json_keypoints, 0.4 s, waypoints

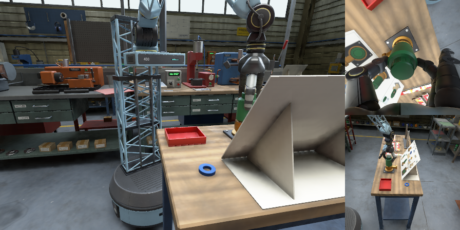R 752 76 145, 0 0 -100, -52 85 0, 64, tips 0 -45 172, 30 105 172, 0 42 173, -30 95 176. Camera 1103 -518 287, -78 55 -29, 57 82 0
{"arm": {"points": [751.8, 76.3, 264.7, 774.3, 40.3, 144.9, 730.3, 111.8, 144.5], "thumb": [0.0, -44.9, 171.8], "index": [30.3, 104.8, 172.4], "middle": [0.0, 42.4, 173.0], "ring": [-30.3, 94.7, 176.1]}}

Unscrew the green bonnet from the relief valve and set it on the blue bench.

{"arm": {"points": [751.2, 76.1, 263.9, 785.6, 66.9, 144.1, 718.4, 83.8, 143.6], "thumb": [0.0, -23.8, 166.5], "index": [30.3, 107.7, 170.4], "middle": [0.0, 9.9, 163.1], "ring": [-30.3, 94.8, 176.1]}}
